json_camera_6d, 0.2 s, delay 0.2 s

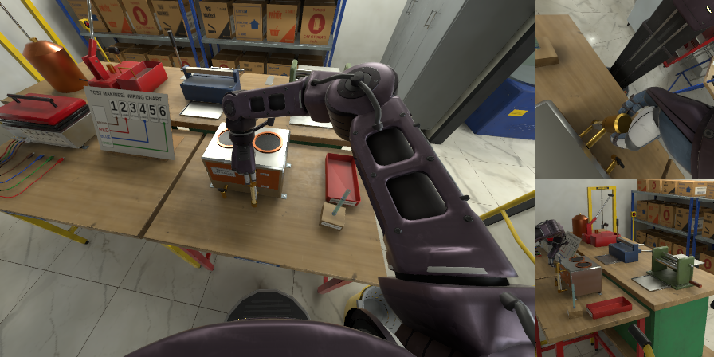R -53 -19 551, -3 35 94, 6 93 -35, 31, tips 13 18 104, 20 61 105, 5 61 105, -8 36 47, -18 35 43. Base. Camera 652, 0 -61 -79
{"arm": {"position": [-0.053, -0.019, 0.551], "rotation": [0.998, -0.049, 0.046, 0.062, 0.935, -0.349], "gripper": 0.031, "thumb": [0.013, 0.018, 0.104], "index": [0.020, 0.061, 0.105], "middle": [0.005, 0.061, 0.105], "ring": [-0.008, 0.036, 0.047], "little": [-0.018, 0.035, 0.043]}, "base": [0.000, 0.000, 0.000]}

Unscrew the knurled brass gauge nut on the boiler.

{"arm": {"position": [-0.054, -0.020, 0.552], "rotation": [0.672, 0.584, -0.455, -0.706, 0.692, -0.154], "gripper": 0.038, "thumb": [0.013, 0.015, 0.104], "index": [0.020, 0.065, 0.105], "middle": [0.005, 0.064, 0.105], "ring": [-0.008, 0.036, 0.048], "little": [-0.018, 0.035, 0.044]}, "base": [0.000, 0.000, 0.000]}
